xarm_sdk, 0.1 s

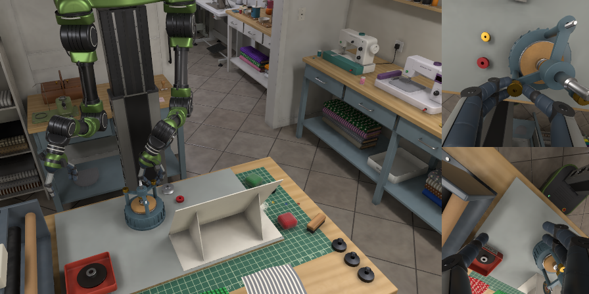R 442 -421 1071, -1 0 -100, -68 73 1, 90, tips 0 -54 146, 12 53 146, -12 53 147. L 479 -81 1002, 0 2 -100, 3 -100 -1, 16, tips 0 18 144, 12 -14 146, -12 -15 146. Base. Camera 1696 -336 1971, -76 35 -55, 42 91 0
right.set_servo_cartesian([441.7, -420.7, 1070.7, 179.5, -0.2, -137.2])
right.set_gripper_position(604)
right.move_thumb(0.0, -54.0, 145.6)
right.move_index(11.5, 52.6, 146.3)
right.move_middle(-11.5, 52.8, 146.7)
left.set_servo_cartesian([478.9, -81.2, 1001.7, -179.1, -0.2, 1.8])
left.set_gripper_position(106)
left.move_thumb(0.0, 18.1, 144.4)
left.move_index(11.5, -14.4, 145.8)
left.move_middle(-11.5, -15.1, 146.1)
base.move(0.0, 0.0, 0.0)

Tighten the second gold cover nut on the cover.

right.set_servo_cartesian([441.5, -420.7, 1070.8, 179.5, -0.2, -137.2])
right.set_gripper_position(606)
right.move_thumb(0.0, -54.3, 145.6)
right.move_index(11.5, 52.1, 146.1)
right.move_middle(-11.5, 53.1, 146.7)
left.set_servo_cartesian([477.8, -81.1, 1001.9, -179.8, 0.0, -31.7])
left.set_gripper_position(7)
left.move_thumb(0.0, 8.7, 141.4)
left.move_index(11.5, -7.1, 143.0)
left.move_middle(-11.5, -7.0, 143.3)
base.move(0.0, -0.1, 0.0)
